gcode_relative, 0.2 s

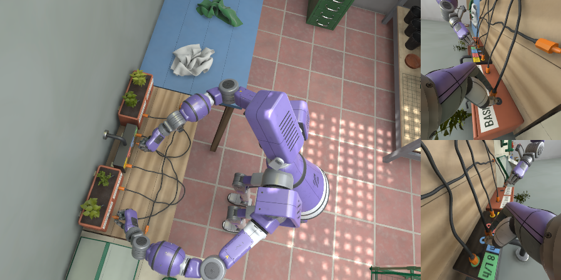R 666 -31 78, 77 0 -64, 0 100 0, 3, tips 15 33 124, 16 58 125, 7 45 63, -10 43 56. L 664 319 76, 77 0 -64, 0 100 0, 5, tips 14 -32 124, 16 -58 125, 7 -45 62, -10 -43 55. Base. Camera 417 487 1541, -4 -39 -92, -97 -21 13

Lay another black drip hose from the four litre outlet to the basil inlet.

T1 G91 G1 X4.4 Y1.0 Z-11.3 A0.0 B1.5 C0.0 S0.0
T2 G91 G1 X3.9 Y-0.2 Z-10.6 A0.0 B2.1 C0.0 S0.0
